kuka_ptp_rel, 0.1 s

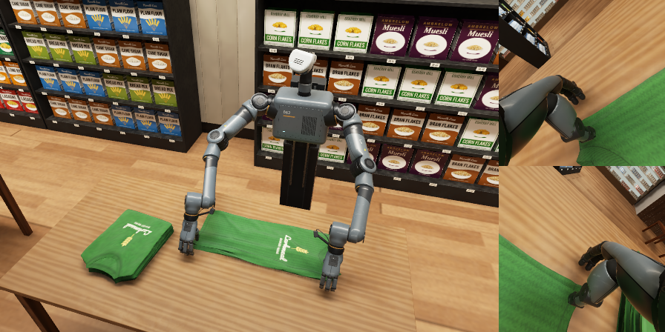R joints 51 46 -63 54 64 -41 23, 717 -362 36, -12 0 -99, 99 -1 -12, 60, tips 17 8 124, 27 85 124, 6 85 125, -16 85 121. L joints 53 34 -44 36 -122 47 -173, 729 238 39, -12 -1 -99, -99 1 12, 61, tips 17 -8 123, 27 -85 124, 6 -85 124, -16 -85 121. Torso joints 717. Base. Camera 1628 168 1253, -77 -22 -60, -28 96 0

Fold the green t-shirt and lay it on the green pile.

R: PTP_REL {A1 0.27, A2 -0.15, A3 0.15, A4 -0.34, A5 0.17, A6 0.06, A7 -0.25}
R: GRIP(60.5)
L: PTP_REL {A1 0.49, A2 -0.35, A3 0.08, A4 -0.80, A5 0.12, A6 0.05, A7 -0.39}
